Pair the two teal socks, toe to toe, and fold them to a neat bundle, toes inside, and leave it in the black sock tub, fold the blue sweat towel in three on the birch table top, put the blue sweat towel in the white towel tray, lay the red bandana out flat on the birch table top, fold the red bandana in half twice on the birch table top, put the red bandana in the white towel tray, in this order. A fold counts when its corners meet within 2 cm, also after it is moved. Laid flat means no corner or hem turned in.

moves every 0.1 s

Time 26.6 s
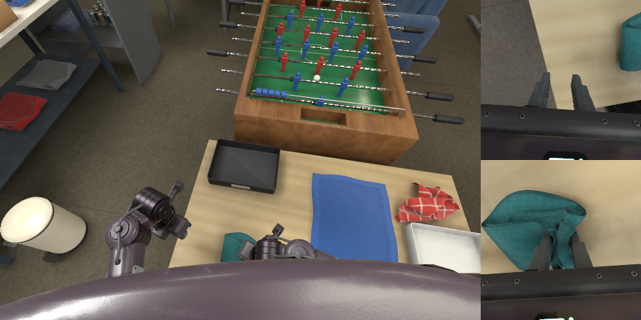C558 R510703280483598510586520453025e595615240 L455681296506600497590493458029e456621210

R498503500499500500490
R498502500499500499490
R499503499499500499491
R499503499500500499492
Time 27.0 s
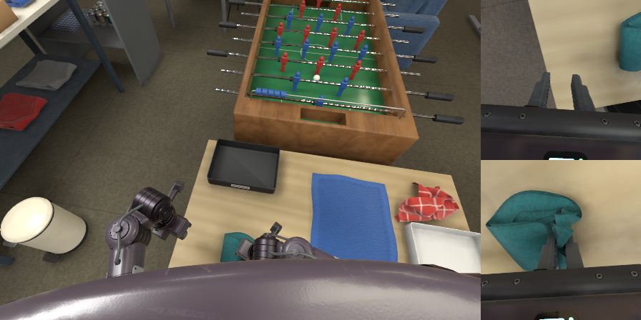C558 R509703281483598509586520453011e593616240 L455681296506600497590493458029e456621211

R500504498500500499494
R500503498499500499495
R499500499499500499495
R497496500500500499495
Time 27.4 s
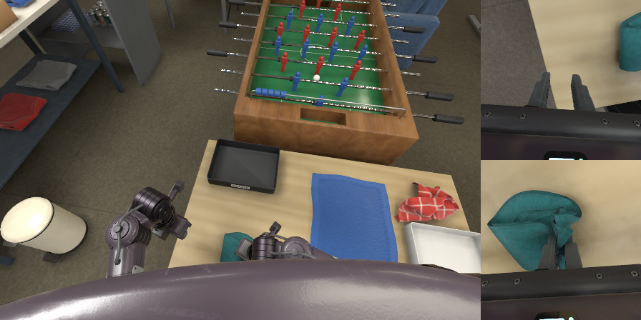C558 R508702281483598509586519453010e593616240 L455681296506600497590493458029e456621211

R492485503500500500495
R487474506
R486466509500499498500
R486462514500498496500
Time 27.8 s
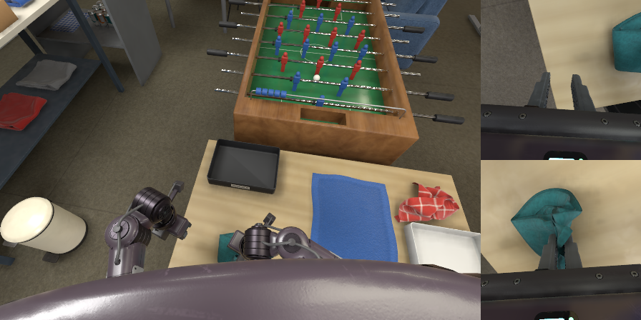C558 R503690285485598509587518454009e588619237 L455681295506600497590493458029e456621210

R488460520501496494500
R490459524501494492500
R492458526501494490500
R493460524501494490500
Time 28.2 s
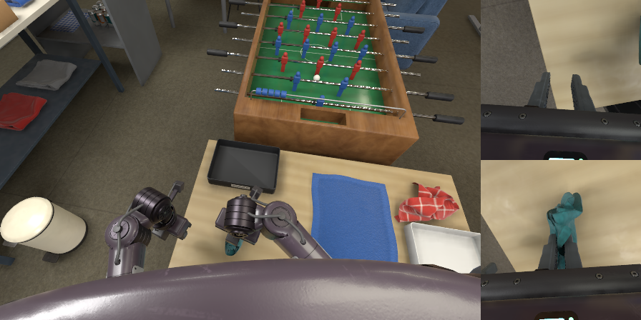C558 R499672296496599510592508461009e568624233 L455681295506600497590493458029e456621210

R494468519501495492500e460504507
R496479512500496495500
R499490506
hold
